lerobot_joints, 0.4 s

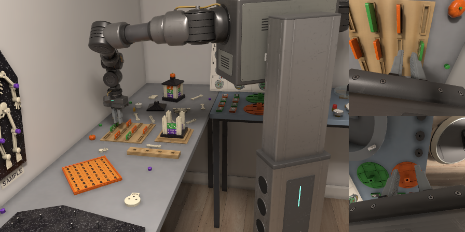R joints 102 48 -119 114 -68 -1 81, 463 -340 190, 0 0 -100, -95 30 0, 34. L joints 84 55 -119 76 -56 5 -108, 498 525 64, -1 0 -100, 65 76 -1, 16. Torso joints 833. Base. Camera -998 624 655, 90 -22 -37, -26 -96 -5
{"right_j1.pos": 102.0, "right_j2.pos": 47.9, "right_j3.pos": -119.0, "right_j4.pos": 114.0, "right_j5.pos": -68.2, "right_j6.pos": -0.6, "right_j7.pos": 81.2, "right_grip.pos": 31, "left_j1.pos": 83.8, "left_j2.pos": 55.3, "left_j3.pos": -119.3, "left_j4.pos": 75.8, "left_j5.pos": -55.9, "left_j6.pos": 4.8, "left_j7.pos": -107.8, "left_grip.pos": 15, "t1.pos": 833.1, "forward.pos": 0.0, "left.pos": 0.0, "turn_left.pos": 0.0}

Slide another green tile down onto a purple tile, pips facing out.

{"right_j1.pos": 102.1, "right_j2.pos": 47.9, "right_j3.pos": -119.0, "right_j4.pos": 114.0, "right_j5.pos": -68.2, "right_j6.pos": -0.6, "right_j7.pos": 81.3, "right_grip.pos": 31, "left_j1.pos": 80.4, "left_j2.pos": 51.7, "left_j3.pos": -118.3, "left_j4.pos": 63.1, "left_j5.pos": -55.1, "left_j6.pos": 9.6, "left_j7.pos": -103.9, "left_grip.pos": 15, "t1.pos": 833.1, "forward.pos": 0.1, "left.pos": 0.0, "turn_left.pos": 0.0}
